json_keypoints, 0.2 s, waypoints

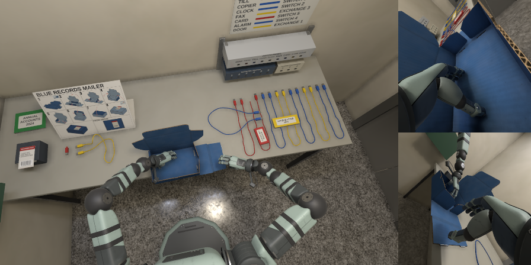R 466 -256 931, 26 47 -85, 40 74 53, 59, tips 12 4 104, 17 75 106, 4 75 105, -10 76 102. L 551 36 862, 2 -3 -100, -44 90 -4, 81, tips 13 12 102, 18 -89 104, 3 -90 105, -11 -90 103. Base. Camera 234 -78 2084, 35 -6 -94, -19 -98 0
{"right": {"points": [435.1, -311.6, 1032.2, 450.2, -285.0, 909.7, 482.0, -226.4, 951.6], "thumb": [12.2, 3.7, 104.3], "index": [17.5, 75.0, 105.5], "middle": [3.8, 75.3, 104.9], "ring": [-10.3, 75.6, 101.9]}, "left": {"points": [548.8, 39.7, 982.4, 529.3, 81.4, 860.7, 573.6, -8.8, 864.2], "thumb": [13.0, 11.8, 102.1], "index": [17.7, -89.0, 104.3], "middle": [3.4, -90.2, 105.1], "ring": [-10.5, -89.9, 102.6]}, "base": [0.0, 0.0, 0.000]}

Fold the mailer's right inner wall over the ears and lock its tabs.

{"right": {"points": [420.9, -346.5, 1000.2, 436.3, -318.9, 877.9, 468.2, -260.5, 920.6], "thumb": [12.3, 3.2, 104.3], "index": [17.4, 75.3, 105.5], "middle": [3.8, 75.6, 105.0], "ring": [-10.2, 75.7, 101.9]}, "left": {"points": [548.9, 40.7, 969.7, 529.5, 80.3, 848.9, 568.9, -3.5, 850.6], "thumb": [11.0, 5.8, 103.2], "index": [17.7, -89.0, 104.5], "middle": [3.0, -85.4, 106.6], "ring": [-10.5, -89.9, 102.7]}, "base": [-0.1, 0.1, 0.000]}
